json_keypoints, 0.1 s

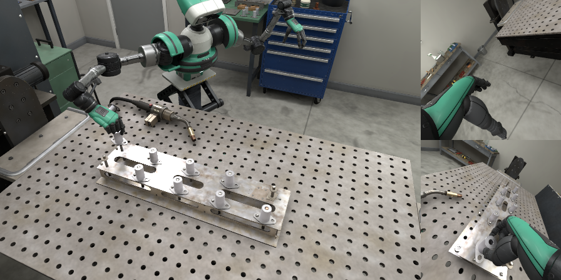R 323 -669 166, -7 16 -99, 90 43 1, 15, tips 15 28 124, 14 70 125, 7 45 63, -10 43 56, -22 42 51. L 368 468 230, 0 0 -100, -100 0 0, 96, tips 15 12 123, 21 -106 124, 4 -106 125, -13 -107 122, -28 -104 102. Base. Camera 1273 -1040 916, -56 52 -64, 68 73 0
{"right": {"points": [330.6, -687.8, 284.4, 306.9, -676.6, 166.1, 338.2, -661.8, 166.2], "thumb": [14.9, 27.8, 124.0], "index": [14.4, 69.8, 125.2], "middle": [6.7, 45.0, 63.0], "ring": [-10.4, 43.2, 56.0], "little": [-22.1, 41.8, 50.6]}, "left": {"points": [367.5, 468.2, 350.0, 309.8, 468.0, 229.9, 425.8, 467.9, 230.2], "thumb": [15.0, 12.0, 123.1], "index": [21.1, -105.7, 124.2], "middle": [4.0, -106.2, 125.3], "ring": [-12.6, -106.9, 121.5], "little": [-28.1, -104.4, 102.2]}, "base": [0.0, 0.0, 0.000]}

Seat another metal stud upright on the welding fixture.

{"right": {"points": [329.8, -687.1, 270.1, 312.8, -672.9, 151.7, 331.1, -664.3, 151.9], "thumb": [14.9, 43.8, 119.0], "index": [17.4, 52.8, 120.2], "middle": [6.7, 45.1, 63.0], "ring": [-10.6, 43.5, 56.0], "little": [-21.7, 41.8, 50.5]}, "left": {"points": [367.4, 468.4, 350.0, 309.7, 468.1, 229.8, 425.7, 468.1, 230.1]}, "base": [-0.1, 0.0, 0.000]}
